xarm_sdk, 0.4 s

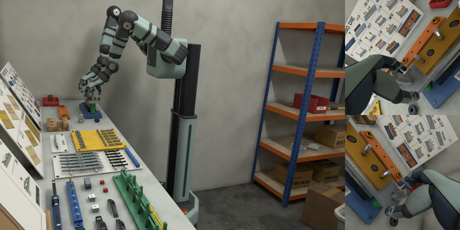R 476 -158 111, 1 0 -100, 99 11 1, 48, tips 13 6 105, 20 68 106, 4 66 105, -8 36 47. L 474 47 109, 1 -1 -100, -100 8 -1, 49, tips 12 -6 104, 19 -68 105, 4 -67 106, -8 -36 47. Base. Camera 734 1629 470, -41 -87 -26, -91 40 8
right.set_servo_cartesian([475.5, -158.0, 110.6, 179.4, 0.2, 96.2])
right.set_gripper_position(511)
right.move_thumb(12.6, 5.6, 104.7)
right.move_index(20.4, 67.6, 105.7)
right.move_middle(4.3, 65.7, 105.2)
right.move_ring(-8.3, 36.1, 47.1)
left.set_servo_cartesian([473.8, 46.7, 109.3, -179.6, -0.3, -94.8])
left.set_gripper_position(513)
left.move_thumb(11.8, -6.4, 104.4)
left.move_index(19.4, -68.3, 105.3)
left.move_middle(4.5, -67.1, 105.6)
left.move_ring(-8.2, -35.6, 47.4)
base.move(0.0, 0.0, 0.0)

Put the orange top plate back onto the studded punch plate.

right.set_servo_cartesian([509.9, -157.3, 165.7, 179.5, 0.2, 96.2])
right.set_gripper_position(704)
right.move_thumb(12.6, -1.6, 104.7)
right.move_index(20.4, 79.2, 105.7)
right.move_middle(5.3, 79.4, 105.3)
right.move_ring(-8.2, 33.8, 53.7)
left.set_servo_cartesian([509.5, 47.3, 165.7, -179.6, -0.2, -95.3])
left.set_gripper_position(707)
left.move_thumb(12.8, 1.0, 104.4)
left.move_index(19.5, -80.8, 105.4)
left.move_middle(5.5, -79.0, 105.6)
left.move_ring(-8.1, -34.3, 53.0)
base.move(0.0, -0.1, 0.0)
